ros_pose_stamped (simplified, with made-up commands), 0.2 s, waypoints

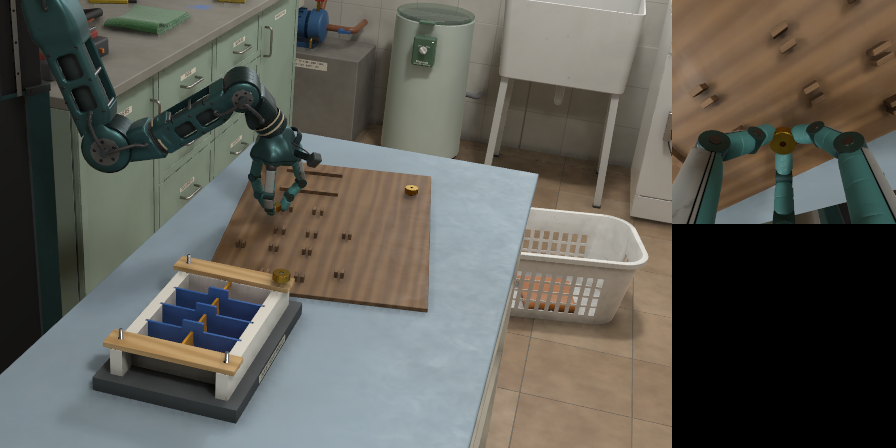R 393 269 40, 0 -1 -100, -50 -86 1, 19, tips 0 -19 151, 15 9 151, -15 9 151. Base. Camera 1449 -982 800, -53 73 -44, 79 61 8
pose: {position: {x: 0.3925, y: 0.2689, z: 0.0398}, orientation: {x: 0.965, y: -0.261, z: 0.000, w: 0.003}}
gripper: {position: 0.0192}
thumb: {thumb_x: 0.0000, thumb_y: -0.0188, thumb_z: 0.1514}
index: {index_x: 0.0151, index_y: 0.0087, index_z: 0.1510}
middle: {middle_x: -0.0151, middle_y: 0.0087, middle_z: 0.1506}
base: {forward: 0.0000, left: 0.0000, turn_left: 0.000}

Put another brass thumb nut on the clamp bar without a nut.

pose: {position: {x: 0.3925, y: 0.2689, z: 0.0637}, orientation: {x: 0.965, y: -0.261, z: -0.001, w: 0.003}}
gripper: {position: 0.0044}
thumb: {thumb_x: 0.0000, thumb_y: 0.0032, thumb_z: 0.1393}
index: {index_x: -0.0106, index_y: -0.0061, index_z: 0.1331}
middle: {middle_x: 0.0094, middle_y: -0.0060, middle_z: 0.1338}
